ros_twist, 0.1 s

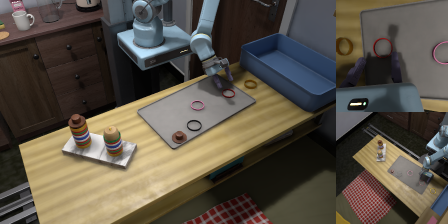R 541 79 55, 60 13 -79, 22 -98 0, 63. Base. Camera 1245 -585 775, -64 37 -68, 51 86 -2

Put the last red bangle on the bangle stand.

twist: {linear: {x: 0.040, y: 0.001, z: -0.050}, angular: {x: 0.00, y: 0.00, z: 0.00}}
gripper: {position: 0.063}
cmd_vel: {linear: {x: 0.000, y: 0.000}, angular: {z: 0.00}}
